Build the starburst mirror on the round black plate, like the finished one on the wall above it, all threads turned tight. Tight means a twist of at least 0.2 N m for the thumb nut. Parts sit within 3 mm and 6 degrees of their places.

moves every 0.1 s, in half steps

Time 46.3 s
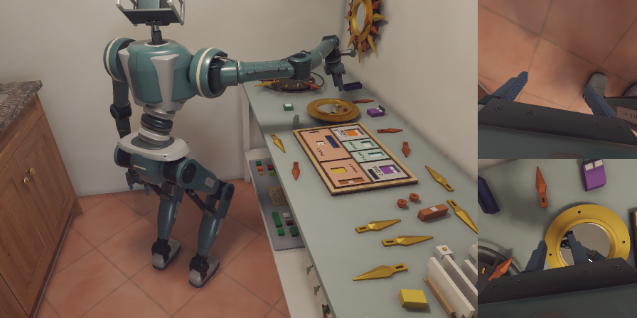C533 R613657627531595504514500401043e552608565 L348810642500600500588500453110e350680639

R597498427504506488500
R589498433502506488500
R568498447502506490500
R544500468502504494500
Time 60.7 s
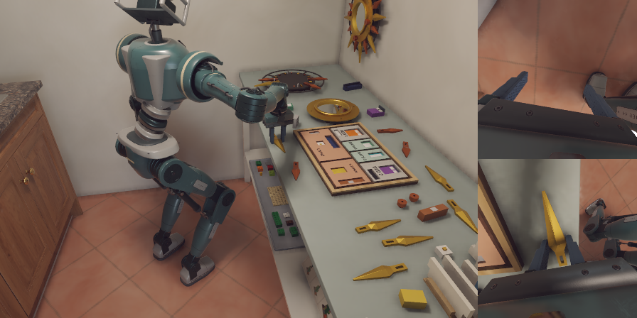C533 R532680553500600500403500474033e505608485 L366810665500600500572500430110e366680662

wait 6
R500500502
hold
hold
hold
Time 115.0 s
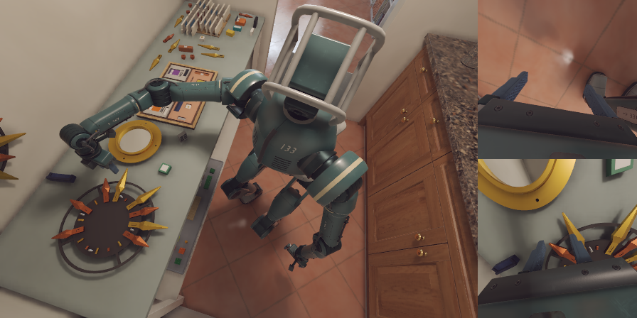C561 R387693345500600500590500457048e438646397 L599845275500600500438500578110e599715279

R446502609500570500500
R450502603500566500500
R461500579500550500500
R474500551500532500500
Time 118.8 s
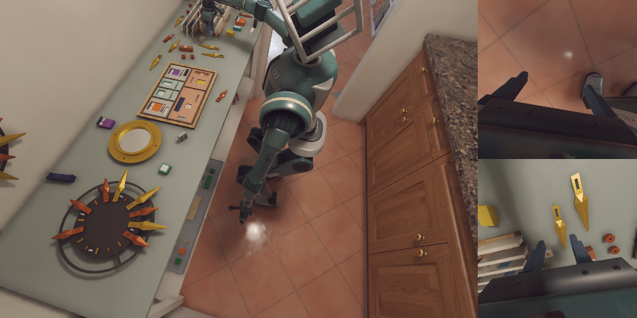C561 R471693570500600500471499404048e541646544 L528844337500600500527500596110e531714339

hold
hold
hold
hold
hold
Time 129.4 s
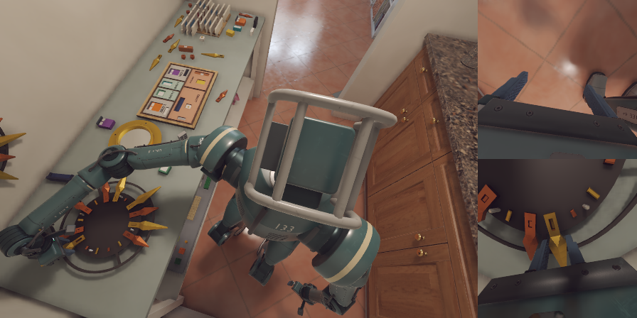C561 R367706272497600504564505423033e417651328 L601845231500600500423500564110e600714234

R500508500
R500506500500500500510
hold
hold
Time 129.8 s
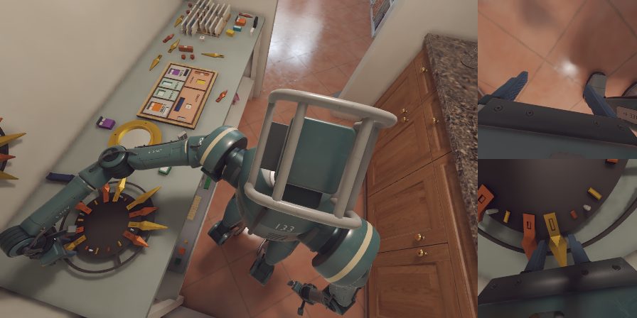C561 R367707272497600504564505423043e417652328 L601845231500600500423500564110e600714234

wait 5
R499500503
hold
hold
hold
R500486500
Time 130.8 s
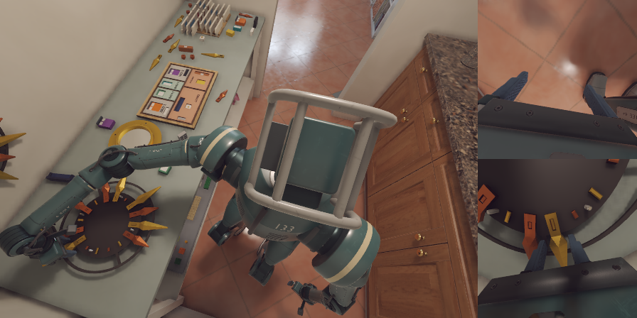C561 R367707273497600504564505423043e417652328 L601845231500600500423500564110e600714234

R500468500
R505446502500496500500
R517436503499490498505
R542446510497474497500
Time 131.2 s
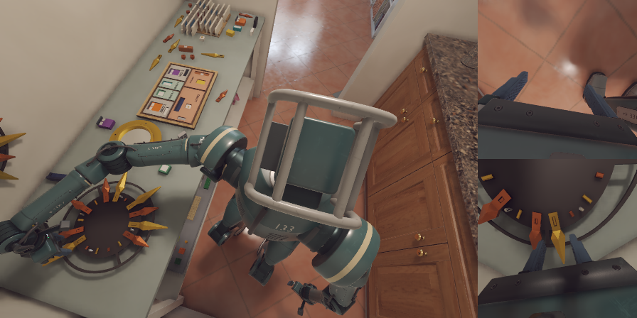C561 R369695273498600503568504427048e416648330 L601845231500600500423500564110e600714234

R563468518496460495500
R562488521496460495500
R548498514498470495500
R527502506498482496500
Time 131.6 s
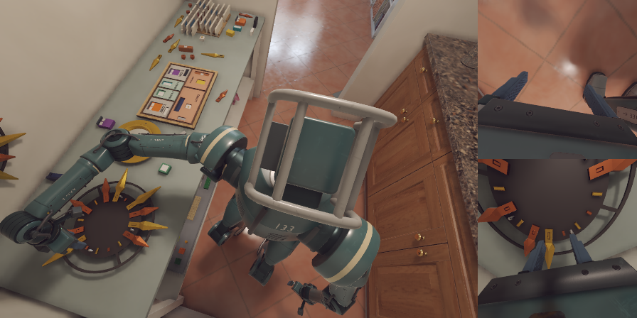C561 R381693276500600500584500446048e416648341 L601845231500600500423500564110e600715234

hold
hold
R500500500
B499500499
B495497493
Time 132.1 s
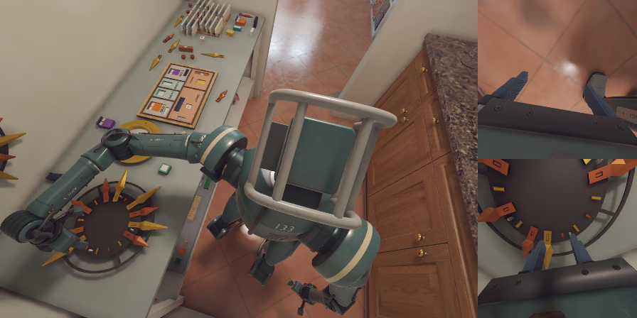C561 R381693277500600500585500447048e416648342 L601845231500600500423500564110e600714234

B488493481
B480489466
B472485452
B465482441
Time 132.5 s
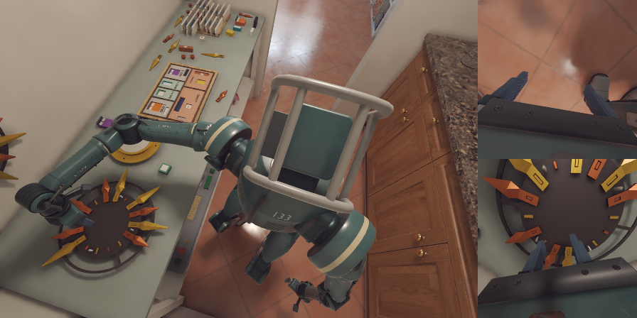C561 R381693299500600500580500440048e422648361 L595845234500600500429500570110e595714238

B460480433
B456479427
B454478423
B454477423
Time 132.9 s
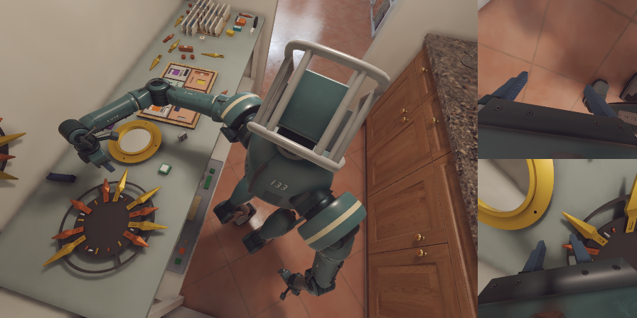C561 R388693353500600499566499425048e441648405 L584845245500600500445500584110e585714249

B456478427
B460480433
B465483441
B471485451
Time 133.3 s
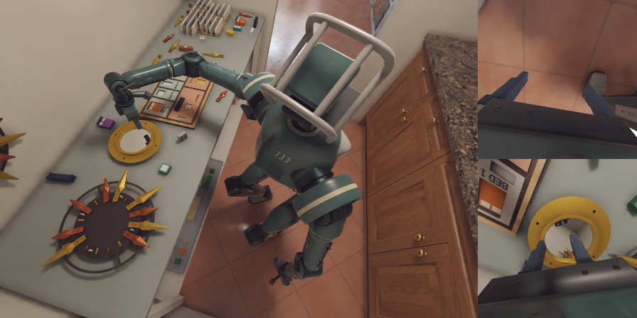C561 R405693402500600499549499413048e467648443 L576844257500600500463500593110e577714261

B479489464
B488493478
B496497491
R499500498502500499500 B499496494
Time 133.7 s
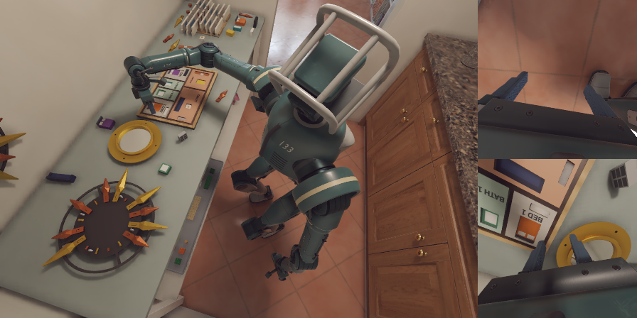C561 R413693420500600499543499410048e479648455 L573844262500600500470500595110e575714265

B500492489
B498486480
B497481471
B496476464
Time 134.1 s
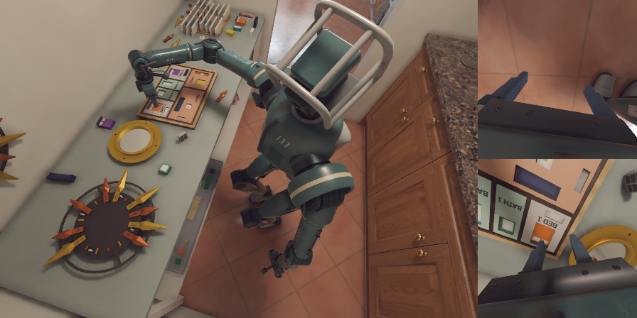C561 R416693432500600500538500408048e483648465 L567845267500600500475500597110e569714270

B496472458
B495468453
B495466448
B494464445
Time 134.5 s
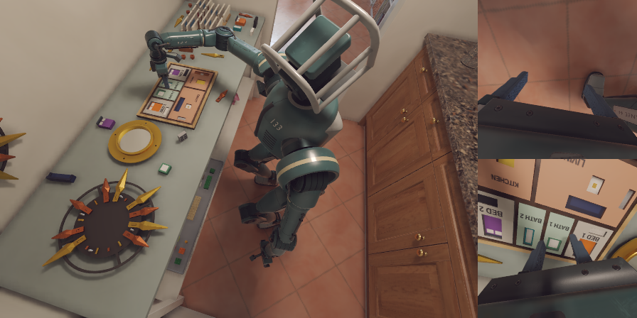C561 R426693465500600500525500403048e496648488 L553845281500600500488500599110e555714284

B494463443
B494462443
B494462443
B494464445
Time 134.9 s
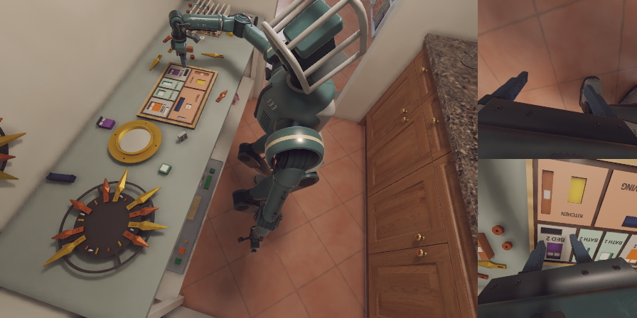C561 R444693504500600500509500400048e517648515 L539845300500600500505500600110e541714303

B494466448
B495468452
B496471457
B496476463
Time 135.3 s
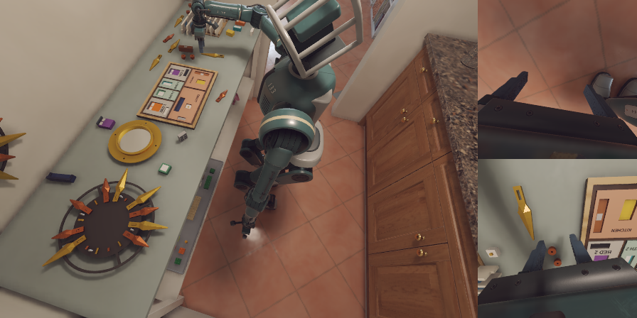C561 R464693534500600500495500400048e538648534 L529844319500600500519500598110e532714321

B497481470
B498485477
B499490485
hold
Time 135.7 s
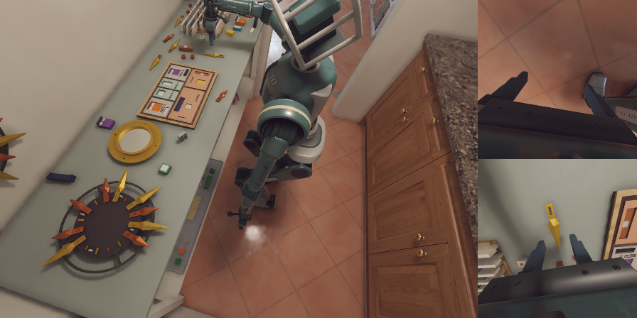C561 R476693548500600500487500401048e550648543 L526844329500600500526500597110e529714331

hold
hold
hold
hold
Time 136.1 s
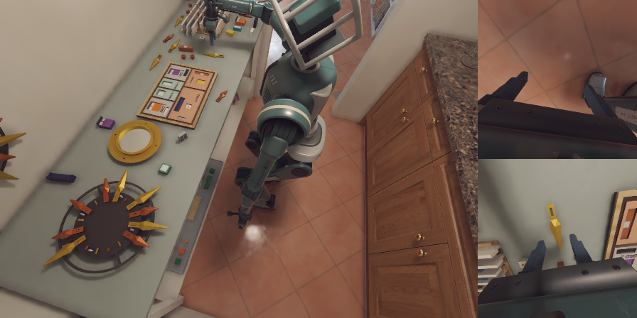C561 R476693547500600500487500401048e550648543 L526845329500600500526500597110e529714331

hold
R505510502
R509526505
R510550507500502500500
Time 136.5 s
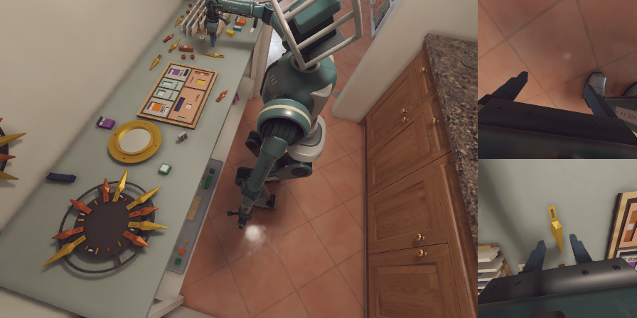C561 R477696548500600500487500401048e551648543 L526845329500600500526500597110e529714331

R507568506
R505580502
R502576499
R500558500
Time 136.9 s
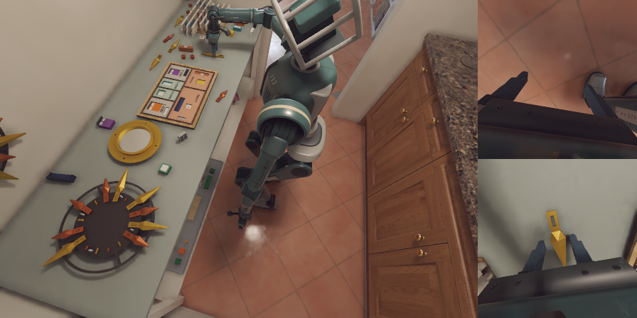C561 R478712548500600500487500401048e553654543 L526845329500600500526500597110e529714331

R500536500
R500516500
R500506500
hold
R500500500500500500475
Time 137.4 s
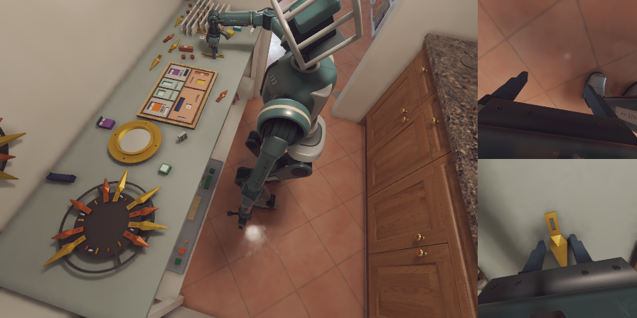C561 R478715549500600500487500401048e553655543 L526845329500600500526500597110e529714331

hold
hold
hold
hold
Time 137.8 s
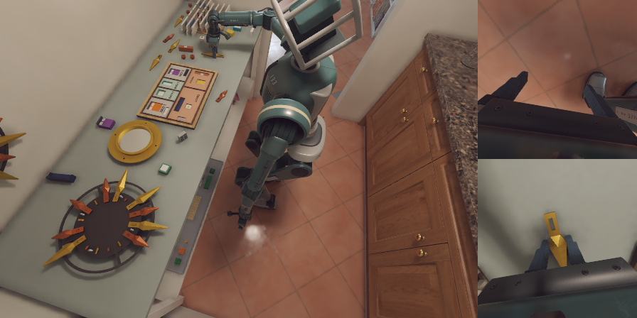C561 R478715549500600500487500401033e553655543 L526845329500600500526500597110e529714331

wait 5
R497498499
hold
hold
hold
R500486500
